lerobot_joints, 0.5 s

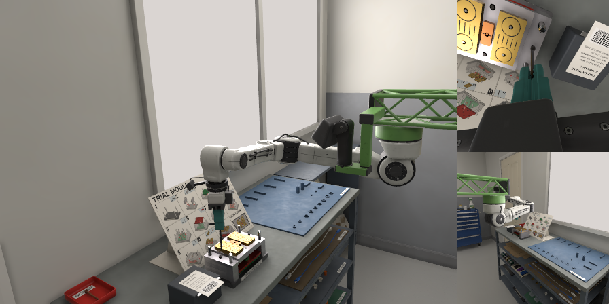R joints -11 96 -82 84 95 -98 -114, 757 438 199, 0 0 -100, -50 87 0, 4. Torso joints 384. Base. Camera 116 1240 717, 57 -78 -26, -81 -58 -6
{"j1.pos": -10.6, "j2.pos": 96.5, "j3.pos": -82.2, "j4.pos": 84.0, "j5.pos": 95.4, "j6.pos": -98.3, "j7.pos": -114.4, "grip.pos": 4, "t1.pos": 384.3, "forward.pos": 0.0, "left.pos": 0.0, "turn_left.pos": 0.0}

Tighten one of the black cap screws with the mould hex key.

{"j1.pos": -11.0, "j2.pos": 95.6, "j3.pos": -82.5, "j4.pos": 82.6, "j5.pos": 94.9, "j6.pos": -97.9, "j7.pos": -115.3, "grip.pos": 0, "t1.pos": 384.3, "forward.pos": 0.0, "left.pos": 0.0, "turn_left.pos": 0.0}
